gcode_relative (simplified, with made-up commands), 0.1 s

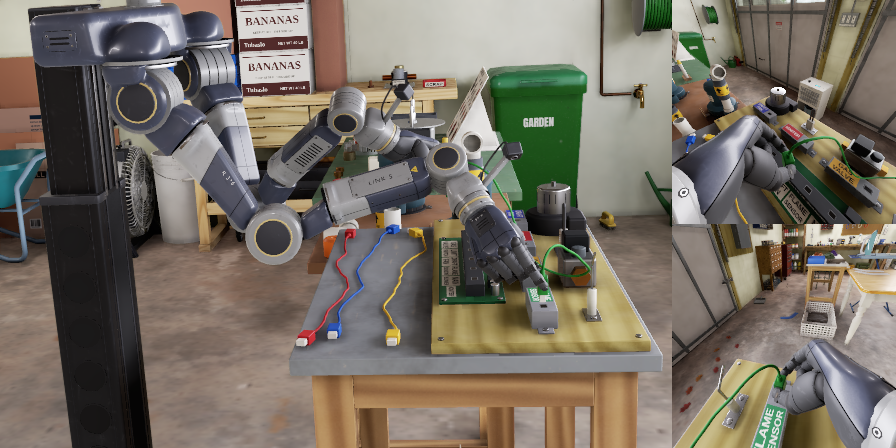R 696 -300 91, 61 -4 -79, -4 -100 1, 6, tips 15 32 124, 16 62 125, 7 45 62, -10 43 56, -22 42 51. L 567 24 174, 56 -27 -78, -46 -89 -3, 6, tips 15 -31 124, 15 -61 125, 7 -45 63, -10 -43 56, -22 -41 51. Base. Camera 549 -1758 556, -11 96 -24, 99 10 -5

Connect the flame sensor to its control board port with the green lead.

T1 G91 G1 X0.6 Y0.3 Z-0.8 A0.0 B0.0 C0.0 S0.0
T2 G91 G1 X0.0 Y0.0 Z0.0 A0.0 B0.0 C0.0 S0.0
